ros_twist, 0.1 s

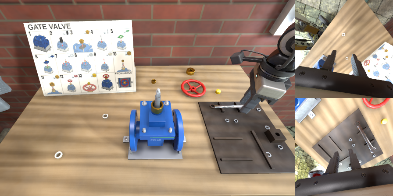R 387 -298 139, 0 1 -100, 92 -40 0, 27. L 301 284 274, 0 0 -100, 87 50 0, 43. Base. Head 0 49. Camera 118 0 476, 66 0 -75, 0 -100 0

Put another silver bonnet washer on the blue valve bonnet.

right_twist: {linear: {x: -0.002, y: -0.240, z: -0.069}, angular: {x: -0.02, y: 0.00, z: -1.96}}
right_gripper: {position: 0.027}
left_twist: {linear: {x: 0.000, y: 0.000, z: 0.000}, angular: {x: 0.00, y: 0.00, z: 0.00}}
left_gripper: {position: 0.043}
cmd_vel: {linear: {x: 0.000, y: 0.000}, angular: {z: 0.00}}
head: {pan: 0.00, tilt: 0.00}
